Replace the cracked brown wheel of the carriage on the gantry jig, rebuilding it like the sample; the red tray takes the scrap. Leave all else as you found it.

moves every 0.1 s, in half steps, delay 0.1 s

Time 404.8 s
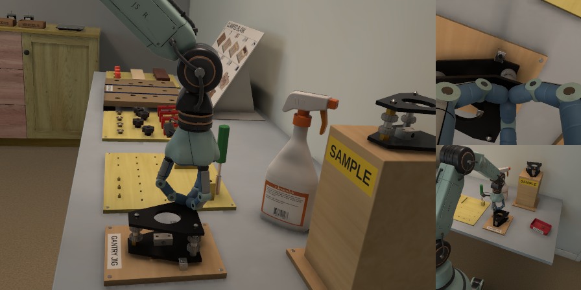C521 R492594427500600500600500494002t500491632i508505632m492504632e421483423

R500502500500616500500
R502502500500616500500
R500502500500618500500
R500502500500616500500
R500502500500618500500
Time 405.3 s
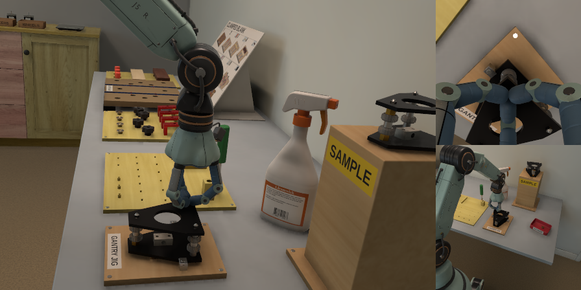C521 R492594427500600500539500408002t500491632i508505632m492504632e421483423

R500502500500616500500
R500502500500618500500
R500502500500616500500
R500502500500618500500
R500502500500610500500t500505497i493495495m509495494
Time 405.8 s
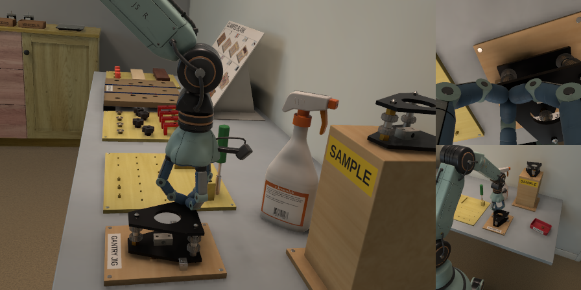C521 R492594427500600500435500424002t500491632i508505632m492505632e421483423

R500502500500580500500t500502499i497498498m503498498
R500502500500540500500t500499500i501501500m499501500
R500502500500506500500t500497500i503502500m497502500
R500502500500478500500
R500502500500440500500t500497500
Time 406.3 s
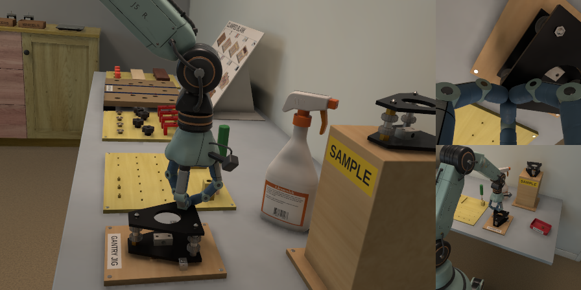C521 R492594427500600501404500473004t500490632i508505632m491505632e421483423

R500500500500406500500
R500498500500392500500t500499500
R500500500500390500500i501500500
R500500500500390500500
R500500500500388500500
